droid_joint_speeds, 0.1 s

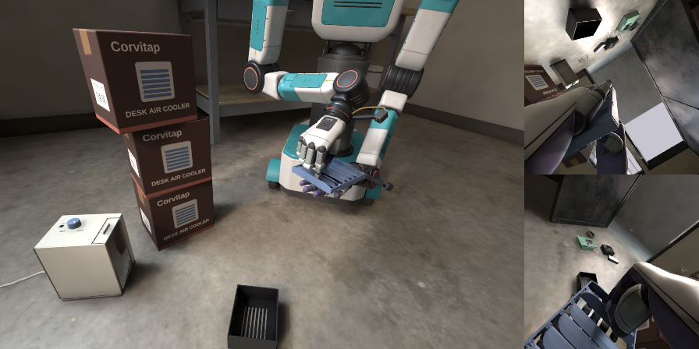R joints 15 12 -55 116 -47 -92 81, 391 -28 297, 10 -4 -99, 87 -49 10, 0, tips 22 45 80, 18 49 119, 6 36 87, -8 32 78, -19 32 71. L joints 1 -2 -13 67 153 -73 21, 366 19 332, 47 -21 86, -62 62 49, 27, tips 55 -104 74, 27 -141 92, 5 -150 97, -17 -142 92, -40 -121 80. Torso joints 9. Camera 919 -44 575, -85 -19 -49, -24 97 5

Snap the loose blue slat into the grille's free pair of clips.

[0.01, 0.02, 0.04, 0.00, 0.03, 0.03, -0.01, 1.00, 0.000, 0.000, 0.000, 0.000, 0.000, 0.000, 0.000, 0.000, 0.000, 0.000, 0.000, 0.000, 0.000, 0.000, 0.000, 0.00, 0.00, 0.00, 0.00, 0.00, 0.00, 0.00, 0.71, 0.000, 0.000, 0.000, 0.000, 0.000, 0.000, 0.000, 0.000, 0.000, 0.001, 0.010, 0.008, 0.000, 0.000, 0.000, 0.000]
